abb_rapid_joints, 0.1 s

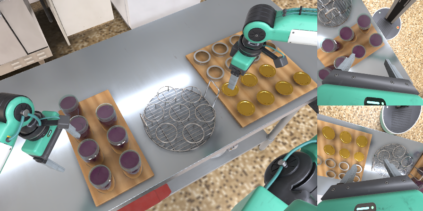R joints 33 116 -31 126 110 -81 17, 347 -505 221, 0 0 -100, -7 100 0, 84. L joints 91 19 -80 85 -73 98 -85, 568 6 204, -27 -14 -95, -44 90 0, 92. Torso joints 665. Base. Camera 194 31 882, 35 -38 -86, -75 -66 -2
T_ROB_R: MoveAbsJ [33.1,116.0,-31.5,126.4,109.9,-80.7,16.8], vmax, fine, tool0;
T_ROB_R: g_MoveTo 84.0;
T_ROB_L: MoveAbsJ [90.5,19.0,-80.4,85.0,-72.6,98.3,-85.0], vmax, fine, tool0;
T_ROB_L: g_MoveTo 92.0;
Set_torso [664.8];
Set_base [0.0,0.0,0.0];

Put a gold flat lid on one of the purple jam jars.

T_ROB_R: MoveAbsJ [35.7,118.4,-36.9,127.2,109.6,-78.1,13.3], vmax, fine, tool0;
T_ROB_L: MoveAbsJ [87.7,22.7,-78.9,88.2,-69.4,95.5,-78.2], vmax, fine, tool0;
Set_base [-0.1,0.0,0.0];
